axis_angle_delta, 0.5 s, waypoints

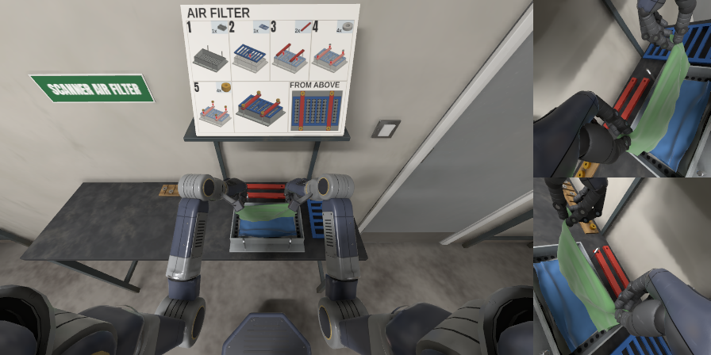R 488 -100 217, 0 0 -100, 85 53 0, 1, tips 15 49 122, 21 63 126, 4 68 124, -13 61 122, -28 63 109. L 489 94 217, 0 0 -100, -85 53 0, 1, tips 14 -43 123, 22 -54 126, 4 -65 124, -12 -54 122, -28 -56 109. Base. Head 0 49. Camera 112 -6 789, 66 0 -75, 0 -100 0

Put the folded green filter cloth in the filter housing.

right position: 0.0 0.3 0.0; rotation: -1.00 -0.05 0.00 0.2; gripper: 0.0; thumb: 0.2 1.0 -0.4; index: -0.1 -0.9 -0.3; middle: 0.0 0.0 0.0; ring: 0.0 0.0 0.0; little: 0.0 0.0 0.0
left position: 0.0 0.3 0.0; rotation: -0.99 0.01 -0.16 0.2; gripper: 0.0; thumb: 0.2 -1.2 -0.5; index: -0.2 1.3 -0.5; middle: 0.0 0.0 0.0; ring: 0.0 0.0 0.0; little: 0.0 -0.1 0.0
base: 0.0 0.1 0.0
